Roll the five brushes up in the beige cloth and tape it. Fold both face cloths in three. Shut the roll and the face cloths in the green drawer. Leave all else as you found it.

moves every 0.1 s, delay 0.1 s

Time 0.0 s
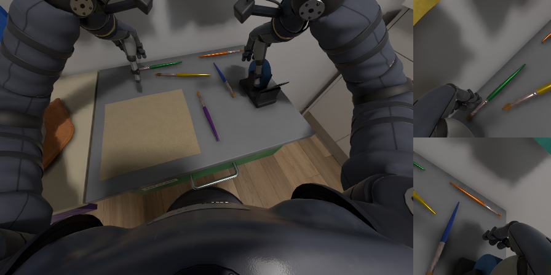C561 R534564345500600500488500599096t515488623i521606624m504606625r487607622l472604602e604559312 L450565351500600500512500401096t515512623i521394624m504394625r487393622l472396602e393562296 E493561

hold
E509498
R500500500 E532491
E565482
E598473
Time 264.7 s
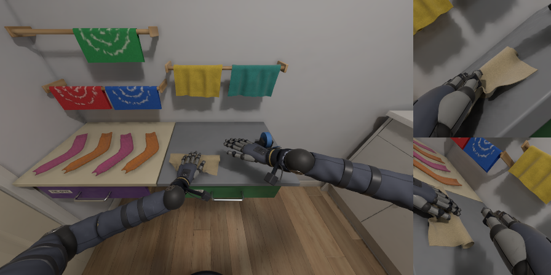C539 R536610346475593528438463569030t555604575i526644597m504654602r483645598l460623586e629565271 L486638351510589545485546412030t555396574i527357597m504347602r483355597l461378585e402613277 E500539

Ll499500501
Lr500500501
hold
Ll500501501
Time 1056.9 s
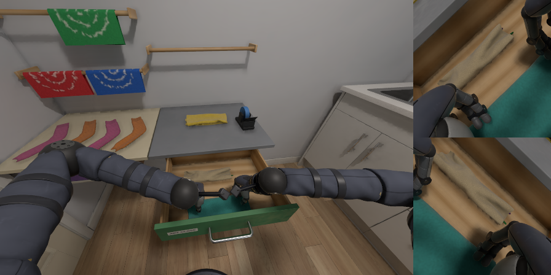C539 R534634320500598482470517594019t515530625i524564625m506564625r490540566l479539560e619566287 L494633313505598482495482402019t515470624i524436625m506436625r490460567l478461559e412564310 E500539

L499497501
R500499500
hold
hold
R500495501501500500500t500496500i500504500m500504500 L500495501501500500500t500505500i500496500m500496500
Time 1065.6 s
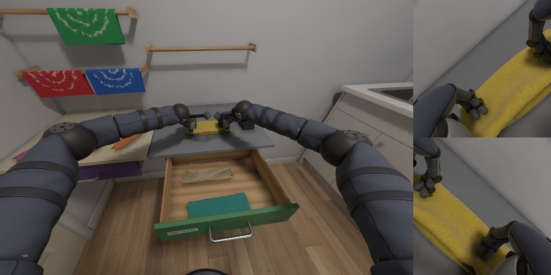C539 R523607400494599514471485594043t515518625i524576625m506576626r490540566l479539560e587558311 L483608396504599514496514401050t515486624i524421625m507421625r490460567l478461559e418553313 E500539

R503501478 L503500478m500501500e489497496
R503501478 L503501478e490497496
R502500479 L503501478
R503500479 L503499478m499501500
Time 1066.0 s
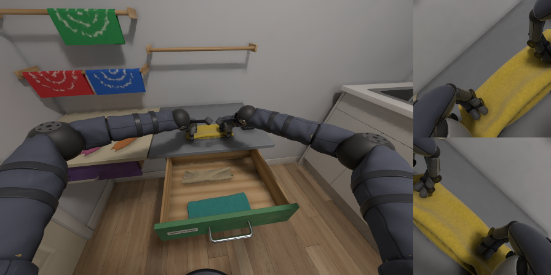C539 R525608391494599514471485594043t515518625i524576626m506576626r490540566l479539560e595557307 L484608387504599514495514401050t515486624i524421625m507421625r490460567l478461559e413551311 E500539

R503500478m500499499e515495492 L503500478
R503501479 L503500479
R502500481 L502500481
R502500483 L503500483
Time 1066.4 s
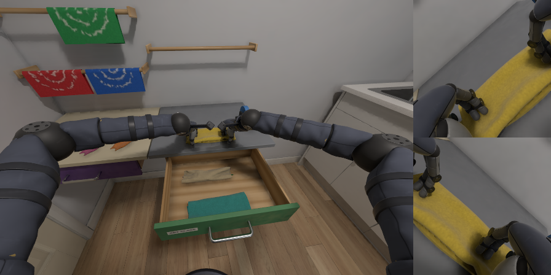C539 R526607382494599514471485594043t515518625i524576626m506576625r490540566l479539560e601556304 L485607378504599514495514401050t515486624i524421625m506421625r490460567l478461559e410551310 E500539

R502500484 L503501484m501500500
R502500485 L502501484m500499500
R502501486500500500500m500500501 L502501485500500500500e496496498
R502501487502500500500 L502501487502500500500
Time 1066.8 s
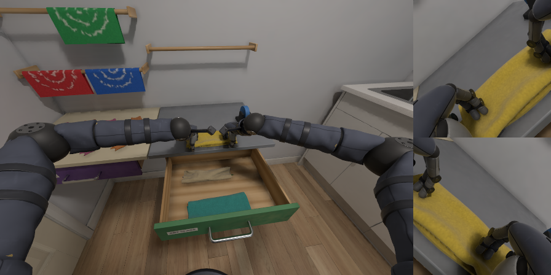C539 R527607375494599514471485594043t515518625i524576626m506576625r490540566l479539560e604556301 L486607371504599514496514401050t515486624i524421625m506420625r490460567l478461559e408550309 E500539

R502502489504500501500 L501501489504500500500
R501503491506500502500i500499499 L501502491507500500500m500501500
R501503493508500503500 L501503493509500499500
R501503494509500503500 L501504494509500499500
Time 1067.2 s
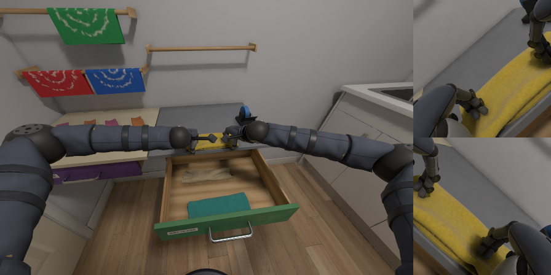C539 R527608372491597523471476593043t515518625i524575625m506576626r490540566l479539560e609559298 L487608367505597524496524403050t515486624i524421625m506420625r490460567l478461559e406552308 E500539

R501504494509500503500 L500504495509500500500
R500503495509499503500 L500504495510500500500
R501503495510499503500i500500501 L501504495510500500500
R501504495510500503500m499499499 L501503495510500499500m501501500
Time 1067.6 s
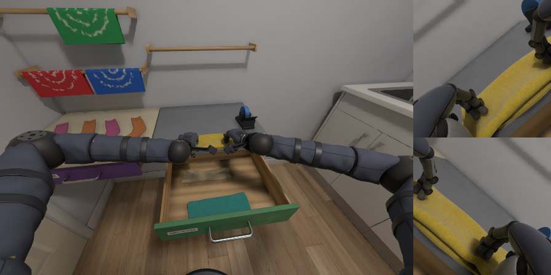C539 R527609370487592537472461588043t515518625i524576625m506576626r490540566l479539560e612565294 L487609365505592538496538408050t515486624i524421625m506420625r490460567l478461559e405556308 E500539

R501504496509500503500 L500504495510500499500
R500503496509500503500 L500504496510500500500e501507500
R501504496510500503500 L500504497510500500500
R501504496510500503500 L501504496510500500500
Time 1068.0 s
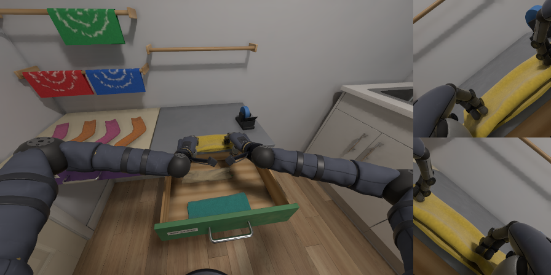C539 R528611369483585549474448581043t515518625i524575626m506575625r490540566l479539560e615573290 L487611364506585552496552415050t515486624i524421625m507421625r490460567l478461559e406561308 E500539

R501504497510500504500m501500500 L500504496510500499500
R500504497510500504500 L500504496511500499500m499501500
R500504497509500503500 L500504497510500500500
R501504497509500503500 L501504497510500500500
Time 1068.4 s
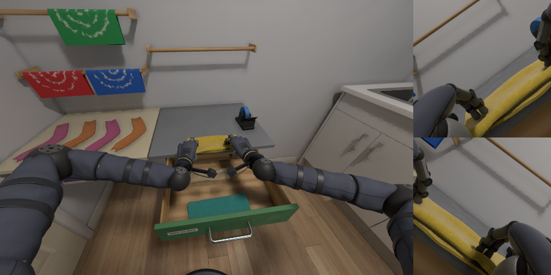C539 R527612368479576561477435573043t515518625i524575626m506576625r490540566l479539560e616580285 L487613363507576564497564424050t515486624i524421625m506421625r490460567l478461559e406567307 E500539

R501504497510500503500e501514492 L500504497510500500500e504509501
R501504497510500503500m500499501 L500504497510500499500e505508501
R501503498510500503500 L500503498510500499500
R501503498509500503500i500500499 L500503498510500500500m500500499
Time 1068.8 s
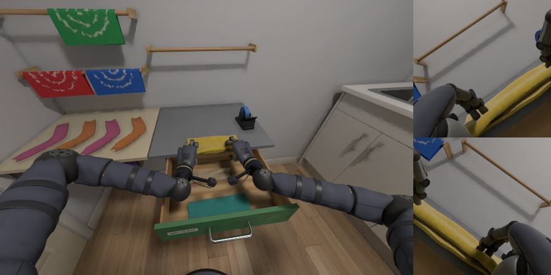C539 R528613367476565572480424562043t515518625i524576626m507576626r490540566l479539560e616586282 L487613362508566575497575434050t515486624i524421625m506421625r490460567l478461559e408570307 E500539

R500503498508500503500 L500503498509500500500m500500499
R500502499506500502500 L500503498506500500500m501500500
R500502499504500501500m500499499 L500502498504500500500m500500501
hold
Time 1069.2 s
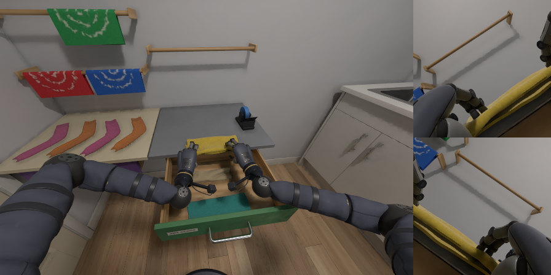C539 R528614367474558577482419555043t515518625i524576625m507576626r490540566l479539560e616590280 L487614362508558581497581442050t515486624i524421625m507420625r490460567l478461559e409573307 E500539

Ri500500501
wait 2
Ri500499500
Rt500505500i500494500m500495500 Lt500492500i500508500m500508500
Lt500488500i500512500m500513500
Rt500505500i500494500m500495500 Lt500492500i500508500m500508500
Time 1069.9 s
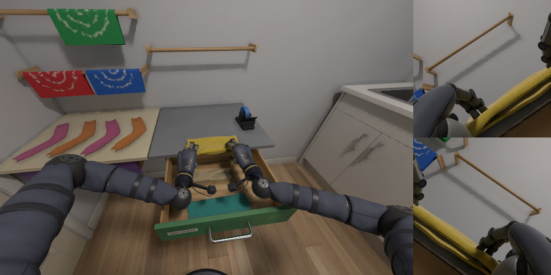C539 R528614366474557578482418555039t515520625i524574626m507574625r490540566l479539560e615591279 L487614362508557582497582443043t515482624i524424626m506424626r490460567l478461559e409574307 E500539

R500500500t500504500i500494500m500494500 Lt500496499i500503499m500504498r500500499
Rt500501500i500497500m500497500 L500502500t500499500i500505500m500503499
Rt500505499i499495499m499496499r500500499l500501499 Lt500499500i499504500m500504499
R500502500500500500500t500502500i500496499m500496499r500501500l500501500 Lt501493499i499507499m500507499r500500498l500500499
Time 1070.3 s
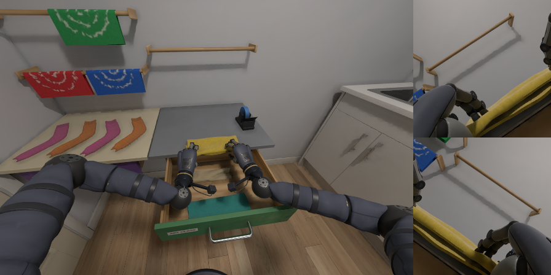C539 R528613367474557578483418554032t515524625i524570626m507571626r490540566l479539560e615591280 L487614362508557582497582443033t515476624i524428626m506427626r490460566l478461559e409574307 E500539

Rt500504499i499494499 Lt500499500i500505499m500503499r500500501l500500501
Rt500509498i499492498m500493498r500500498l500500498 Lt500499500i500505499r500500501
Rt499500500i500498499m500497499r500499500l500499500 Lt500494498i499508498m500506498r500500499l501500499
Rt500501500i500496499m499497499 Lt500501501i499502500m500501500r500501500l501500500
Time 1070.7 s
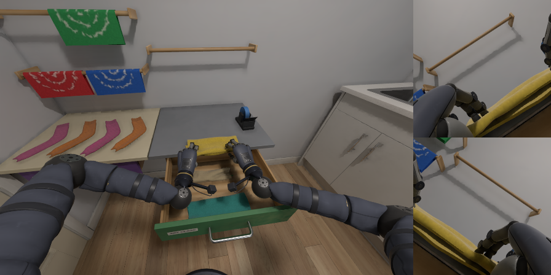C539 R528613367474557578483418554022t515531623i524568625m507569625r490540565l478539558e615591280 L487613362508557582497582443029t515473624i524430626m507429625r490460566l478461560e409574307 E500539

Rt500495501i500499500m500498500r500500501 Lt500496499i499505499m500504499r500500499l500500499
Lt501491498i499508498m499507498r500500497l500500498
Ri499498500m500497500 Lt500502501i500502500m500501500r500500501l500500501
Ri499497500m499496500 Lt500499500i499504499m500503499r500500501l501500500
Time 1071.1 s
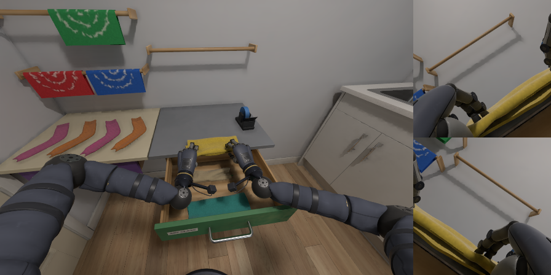C539 R528613367474557578483418554027t515527624i524569626m507569626r490540566l478539559e615591280 L487613362508557582497582443019t516465622i524431625m506430625r490460564l479461558e409574308 E500539

R500502500m499496499 L499502500t500495499i499507499m500506499r500499498l500499498
R501501501i500496499m499496499 L499501501t500504501i500503500m500504500r500500501l500500501
R501501501m500495498 L500501501
R501501500 L500501500r500500502l500500502
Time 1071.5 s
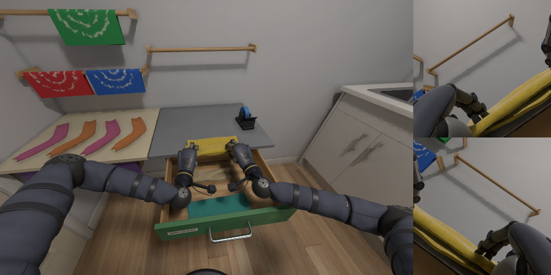C539 R528613367474557578483418554026t515527624i524568626m506568626r490540566l478539559e615591280 L487613362508557582497582443021t516468624i524432626m507432625r490460565l479461558e409574307 E500539

R500501500 L500500500m500503500
R500500500m500496499 L499499501i500502499
L499499501t500501500i500502499m499504500
R501500500 L500499500
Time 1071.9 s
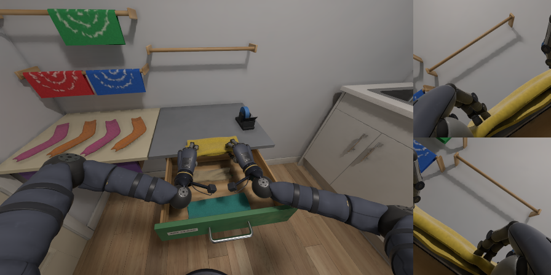C539 R528612366474557578482418554025t515527624i524566625m506566625r490540566l478539559e615591279 L487612362508557582497582443024t515472625i524433625m507433626r490460566l478460559e409573307 E500539

R501500500 L500499500i499502500
Lm500502499
R500500500m500498499 L500500500m500501499
L500500500
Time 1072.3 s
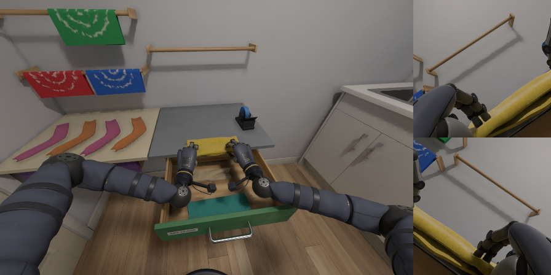C539 R528612366474557578482418554024t515527624i524566625m506566625r490540566l478539559e616590279 L487612362508557582497582443024t515473625i523434625m506434625r490460566l478460559e409573307 E500539

hold
Rm500499500 Li501500500
Lm500500499
hold
Rt500504500i500495500m500495500 L500500500t500494500i500505500m500505500
R501500500i500496500 Lm500504501
Rt500504500i500495500m500495500 Li499506500m500504500
Rt500504500i500494499m500494499 L500500500t500495500i499506500m500506500
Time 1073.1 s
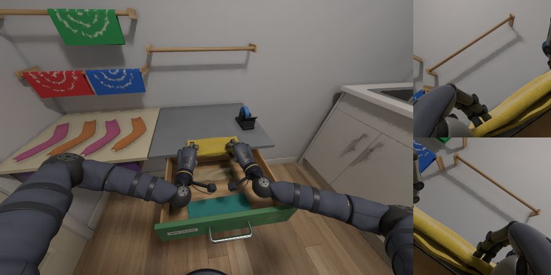C539 R528612366474557578482418554019t515530624i524564626m507564626r490540566l478539559e616590279 L487612362508557582497582443017t515468625i524437626m506436626r490460566l478460559e409573307 E500539

Ri500494500m500493499 Lt500495500i500507500
Rt500504500i499494500 Lt500495500i500508499m500507499
Rt500504500i499493500m499498499 Lt500494500i500510499m500508499
R500502501i499492499 Lt500494500i499505499m500508499
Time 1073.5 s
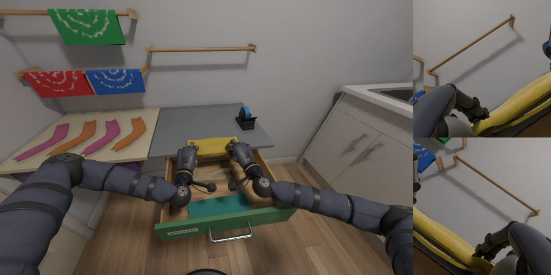C539 R528611366474557578483418554013t516533624i524560627m507561627r490540566l478539559e616590280 L487611362508557582497582443009t516465625i525441627m506439627r490460566l478460559e408573307 E500539

Rt499504500i499492499 Lt499493499m500503498
Rt499505500i499496498 Lt500492498i498509498m500507497
Rt499505500 Lt500486495i497513496m499510495r500500498l501500498
Rt500506499 Lt501481493i496516495m499513495r500500497
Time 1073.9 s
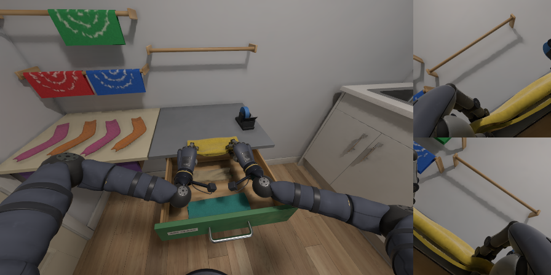C539 R528611366474557578483418554009t515536625i525559627m506562626r490540566l478539559e616590280 L487611362508557582497582443006t516462626i525442628m507440627r490460566l478460559e408573307 E500539

Rt500507499i499496499 Lt501479492i496516494m499514494r500500497l501500497
Rt500507499i499496499 Lm499513494r500500497
Rt500506500m500498499 Lr500500497l500500498
Rt500508498i499492498m500495498l501501500 Lr500500497l500500498
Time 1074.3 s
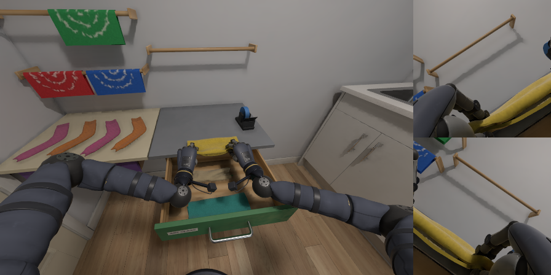C539 R528611366474557578483418554007t515540625i525560627m506563626r490540566l478539559e616590280 L487611362508557582498582443004t516462625i525443627m507442627r490460562l479460556e408573308 E500539

Rt501514494i498489496m500491496r500500497l501501498 Lr500500497l500500498
Rt501519491i497485495m500488495 Ll500499498
Rt501518492i497486495r500500497l501500497 Lr500499497l500499498
R500502501r500500497 L500503501l500499498
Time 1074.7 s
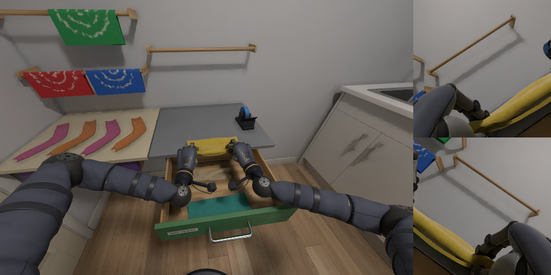C539 R528611366474557578483418554004t516542624i525559626m507561625r490540563l479540557e616590280 L487611362508557582498582443004t516462625i525443627m507442627r490460559l479460553e408573307 E500539

R500501501m499490496l500500498 L499502501l500499498
R500501502r500500497l500500498 L499501500r499499499
R500500502l500500498 L499501500
R500500502r500501497l500501498 L500500501r499498499
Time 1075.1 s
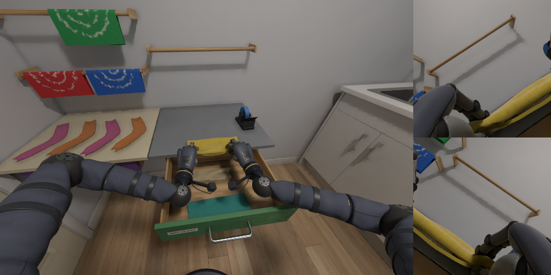C539 R528611367474557578483418554003t516542624i525559626m507561625r490540560l479539555e616590280 L487610362508557582497582443004t516462625i525443627m507442627r490459557l478459551e408572307 E500539

R500499502l500501498 L500500501
Rr500501498l500501498 L499500501
R500499501r500501498l500501498 L499499500
hold
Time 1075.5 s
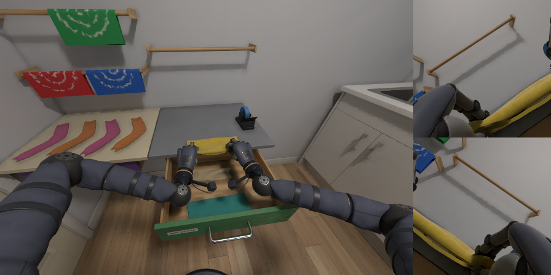C539 R528610367474557578483418554003t516541624i525559626m507561625r490541558l478541552e616590280 L487610362508557582497582443004t516462625i525443627m507442627r490457556l478458551e408572307 E500539

R500500501r500501499l500501499
Rr500501499
Rr499502499
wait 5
R500499500 L500499500
R500497500499500500500 L500497500499500500500e502494502
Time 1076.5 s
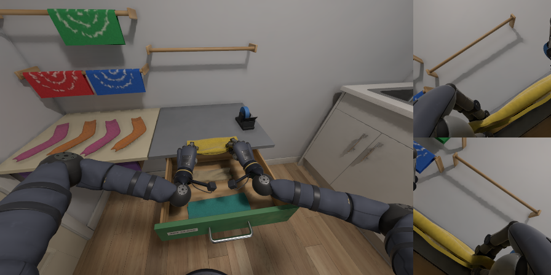C539 R528610367474557578483418554003t516541624i525559626m507560625r490543556l478542551e616590280 L487610362508557582497582443004t516462625i525443627m507442627r490457556l478458551e408572307 E500539

R500493500498500500500 L500494500498500500500
R501490499497499500500 L500491499497500500500
R501488499496499499500 L500489498496500500500
R500487498496499499500 L500487498496500500500
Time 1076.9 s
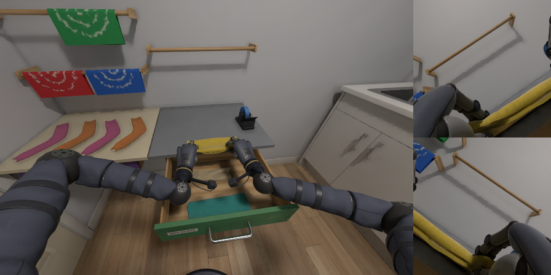C539 R528607367473560575482420557003t516541624i525559626m507560625r490543556l478542551e617586280 L487607361508560579497580440004t516462625i525443627m507442627r490457556l478458551e407569307 E500539

R500486497495500498500 L500486497495500500500
R500485496494500498500 L500485497493500500500
R501484496493500498500e504479506 L500483496493500501500
R501483496493500498500e504478506 L501484496493500501500
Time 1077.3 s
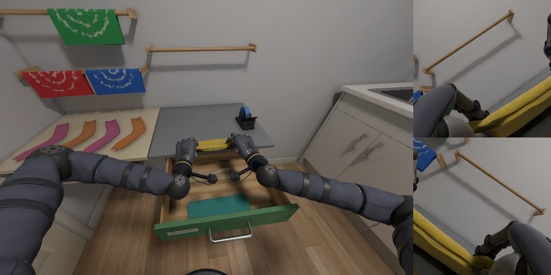C539 R528601365475567570480425564003t516541624i525558626m507560625r490543556l478542551e619579282 L487601360508567574497574433004t516462625i525443627m507443627r490457556l478458551e405564307 E500539

R500484495493500498500 L501485495493500500500e497485500
R501487493494500498500 L500486493493500500500e499484500
R501489490495500498500 L501488490494500500500
R502491488495500498500 L502491487495500501500
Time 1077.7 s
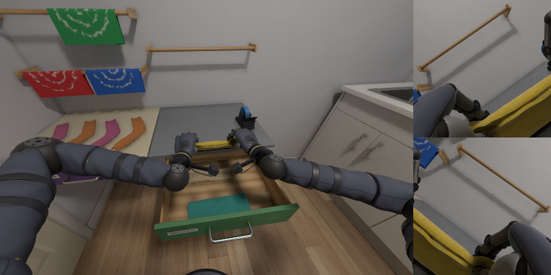C539 R528595362477574563478432570003t516541625i525558626m507560625r490543556l478542551e620572283 L488595357507574567497567426004t515462625i525444627m507443627r490457556l478458551e404557307 E500539

R502493485495500498500 L502494485495500501500
R502495484495500498500 L502495484495500500500
R502497484495500498500 L502497484496500500500
R502499485496500499500 L502499485496500500500
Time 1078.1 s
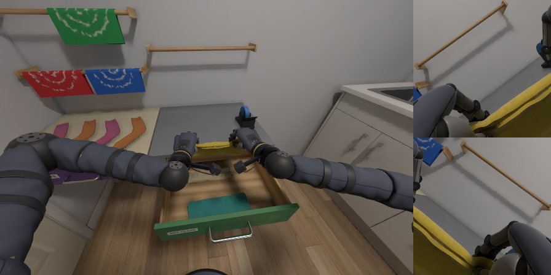C539 R529593357478578558476438575003t516541625i525558626m507559625r490543556l478542551e622569282 L489592351507579562496562422004t515462625i525444627m507443626r490457556l478458551e404556307 E500539

R502503486496500499500 L502504487495500500500
R502508488495500499500 L501507489495500500500e503500501
R502512490495500498500 L501511490495500501500e505500502
R501514491496500498500e501499499 L501514490495500501500
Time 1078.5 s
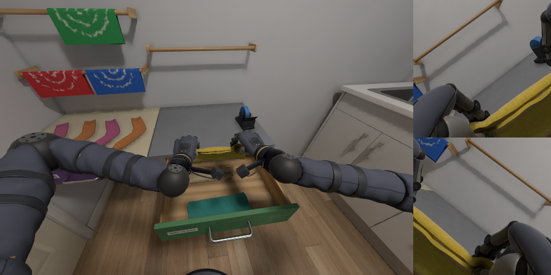C539 R530595350480583552475444579003t516541625i525558626m507559625r490543556l478542551e623568281 L489595345507583556496556417004t515462625i525444627m506443626r490457556l478458551e406557308 E500539

R501515492496500498500 L501515492496500500500
R501514494495500499500 L501515493496500500500
R501517495495500499500 L501517495495500500500
R501517498496500499500 L500517498495500500500
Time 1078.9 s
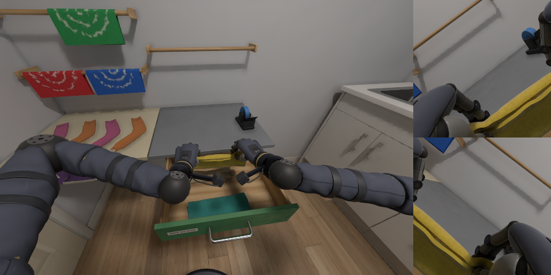C539 R530602347482587547474450583003t516540625i525558626m507559625r490543556l478542551e623569280 L490602341506586550496550414004t515462625i525444627m506443626r490457556l478458551e407560308 E500539

R500517499496500498500 L500517499495500501500
R499517500496500498500 L500517500496500501500
R500517501496500499500 L500516500496500500500
R501515501496500499500 L499515500496500500500
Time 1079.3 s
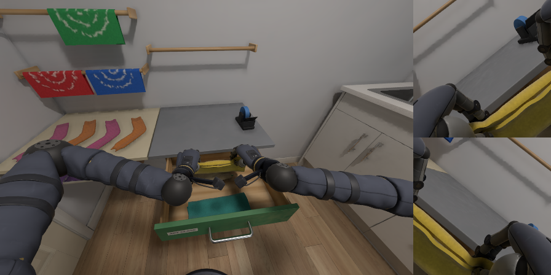C539 R530610346484590541473456585003t515540625i525558626m507559625r490543556l478542551e622571281 L490609341506590544496544410004t515462625i525444627m506443626r490457556l478458551e407564308 E500539

R500510500 L499511500497500500500e500503499
R500507500499500499500 L500507500e500501500
L500503500e501498501
R500501500499500500500 Le500500500
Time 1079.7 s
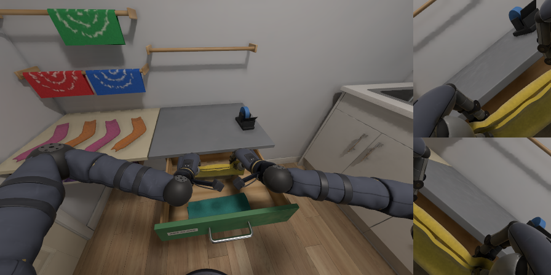C539 R530614346485591539473459587003t516540625i525558626m507559625r490543556l478542551e622572281 L490614341506591541496541409004t515463625i525444627m506443626r490457556l478458551e407565308 E500539

hold
hold
hold
hold
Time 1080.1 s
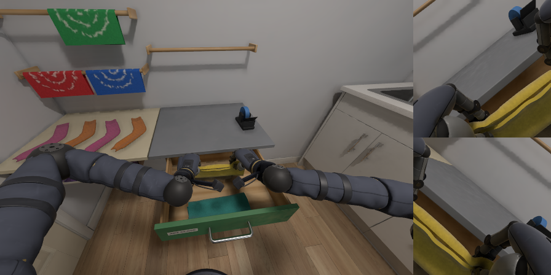C539 R530614346485591538473459587003t516540625i525558626m507559625r490543556l478542551e622572282 L490614341506591541496541409004t515463625i525444627m506443626r490457556l478458551e407565308 E500539

R500501500 L500502500
R500504500 L500504499
R500507500 L500507498
R500510500 L500510498
R500512501 L500512499
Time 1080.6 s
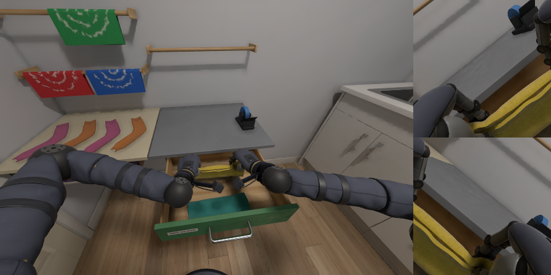C539 R530616346485591538473459587003t516540625i525558626m507559625r490543556l478542551e621574281 L490616340506591541496541409004t515463625i525444627m506443626r490457556l478458551e407567308 E500539

R501513501e499503500 L500513498
R501512500 L500512498
R500511500 L500511498
R500511499 L500511499e502502501
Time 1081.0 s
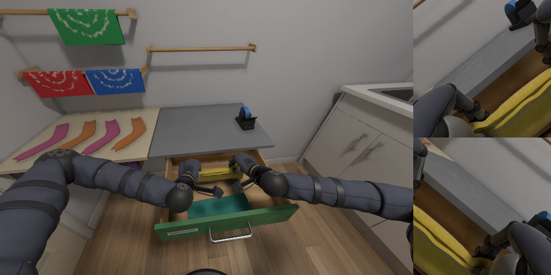C539 R530622346485591538473459587003t516540625i525558626m507559625r490543556l478542551e621576281 L490622340506591541496541409004t515462625i525444627m506443626r490457556l478458551e408571307 E500539

R501510499 L500510499e501501501
R501509498 L500508498499500500500
R501508496 L500508496
R501507495499500499500 L500507494499500500500
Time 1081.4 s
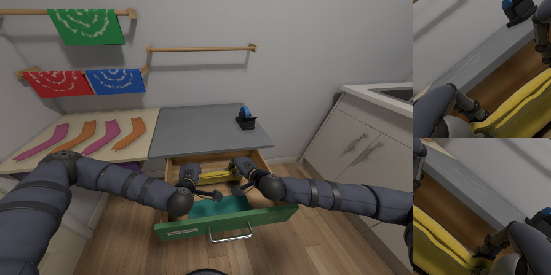C539 R530626346485591538473459587003t516540625i525558626m507559625r490543556l478542551e621578280 L490626339506591540496540409004t515463625i525444627m506443626r490457556l478458551e409572307 E500539

R501505494498500499500 L501506493498500500500
R501505493497500499500 L501505493497500500500
R501505493 L501504493497500500500
R501505493498500499500 L500504493497500501500
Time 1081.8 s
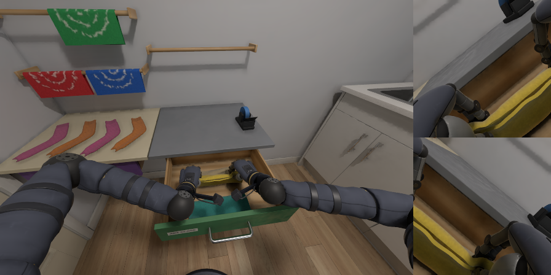C539 R531629343486593535472462588003t516540625i525557626m507559625r490543556l478542551e621579280 L491628336506593537496537407004t515463625i525444627m506443626r490457556l478458551e409574307 E500539

R501505493497500499500 L500505493497500501500
R501504494496500499500 L501505494497500500500
R501505494496500499500 L501505494497500500500
R501505494497500499500 L501505493496500500500
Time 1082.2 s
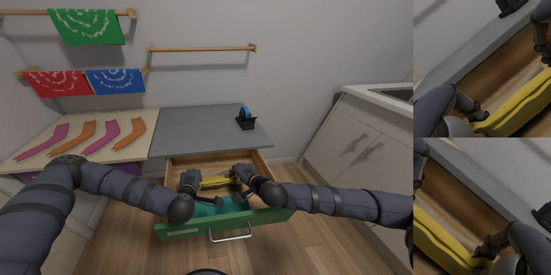C539 R531631340487594531472467590003t515540625i525557626m507559625r490543556l478542551e621578280 L491631333505594533496533406004t515463625i525444627m506443626r490457556l478458551e410575307 E500539

R501505493496500499500 L500505493496500500500
R501505493495500498500 L500505494495500500500
R501505494495500498500 L501505494494500500500
R501505495495500498500 L501505494494500501500e502497502
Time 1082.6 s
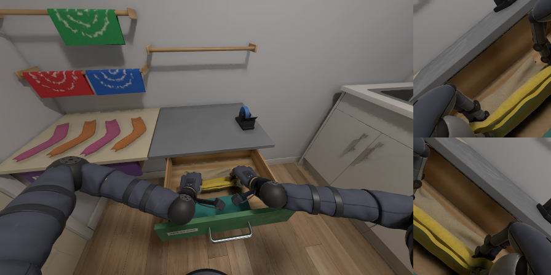C539 R531633337488596526471472592003t515540625i525557626m507559624r490543556l478542551e621578280 L491633330505596528496528404004t515463625i525444627m506444626r490457556l478458551e410576307 E500539

R501505495494500498500 L501505495495500501500
R501505495494500498500 L500505496495500500500
R501505496495500498500e498495505 L500505495494500500500
R500505497496500498500 L500505496494500500500
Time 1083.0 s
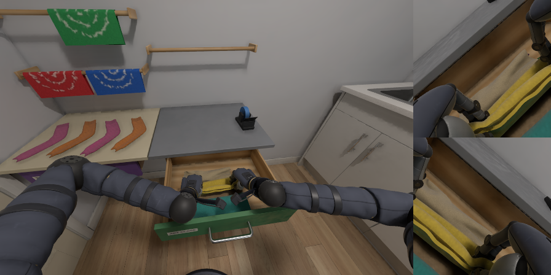C539 R532636334491598517471481594003t515540625i525557626m507558624r490543556l478542551e620577282 L492635328505598519496519402004t515463625i525444627m506444626r490457556l478458551e410576307 E500539

R500504497496500499500 L500504497495500500500
R501503497496500499500 L500503498
L500502498498500500500
R500501500
